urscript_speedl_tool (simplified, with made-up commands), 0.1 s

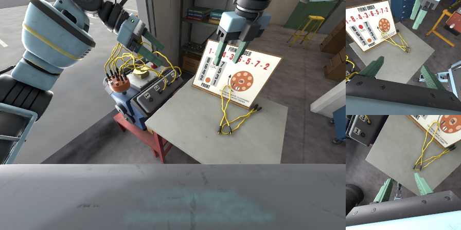R 180 189 382, -3 99 10, 97 0 24, 60. L -45 176 399, 77 64 1, 1 1 -100, 100. Base. Head 0 52. Camera 1418, 0 79 62, 100 0 0

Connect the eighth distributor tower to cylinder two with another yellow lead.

right: speedl(in_tool([0.000, 0.000, 0.000, 0.00, 0.00, 0.00]), a=5)
right: rq_move(117)
left: speedl(in_tool([0.000, 0.000, 0.000, 0.00, 0.00, 0.00]), a=5)
left: rq_move(22)
set_base([0.000, -0.039, 0.04])
set_head([0.00, 0.00])
